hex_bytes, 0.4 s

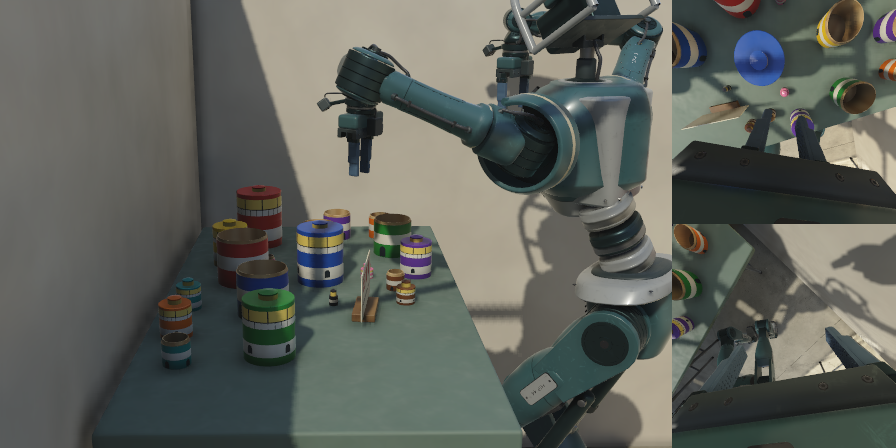R 445 267 2086, 0 100 0, 60 0 80, 110. L 49 357 1734, -3 100 1, 55 0 84, 34. Base. Camera 602, 0 27 96, 100 0 0

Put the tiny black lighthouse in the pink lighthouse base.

8008008008008008000007264A3B1181386E680BF6800800800
